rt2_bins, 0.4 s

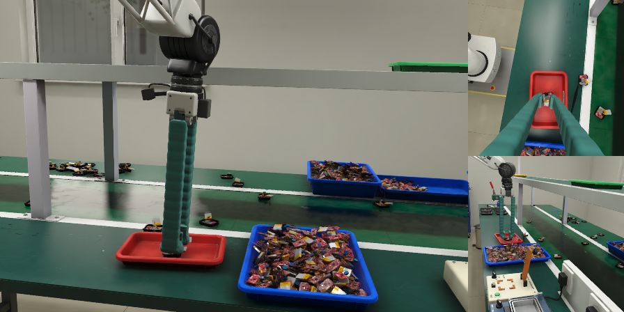R 629 -154 795, 0 7 -100, 100 2 1, 25. Camera -214 -412 1136, 97 16 -18, 16 -99 3

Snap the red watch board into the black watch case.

0 125 135 128 147 129 129 222
